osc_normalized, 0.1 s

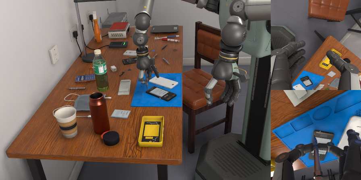R 504 -216 66, -5 7 -100, -80 -60 0, 5, tips 0 -13 129, 23 81 144, 0 10 131, -23 81 144. L 472 291 216, 18 0 -98, 98 -2 18, 52, tips 0 36 145, 23 -34 146, 0 -34 146, -23 -34 146. Base. Camera 1056 971 770, -33 -80 -49, -90 42 -8

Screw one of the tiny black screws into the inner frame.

[0.005, -0.003, 0.000, 0.000, 0.000, 0.355, 1.00, 0.000, 0.000, 0.000, 0.000, 0.000, 0.000, 0.000, 0.000, 0.000, 0.000, 0.000, 0.000, 0.000, 0.000, 0.000, 0.000, 0.000, 0.000, 0.17, 0.000, 0.000, 0.000, 0.000, 0.000, 0.000, 0.000, 0.000, 0.000, 0.000, 0.000, 0.000, 0.000, 0.000, 0.000]
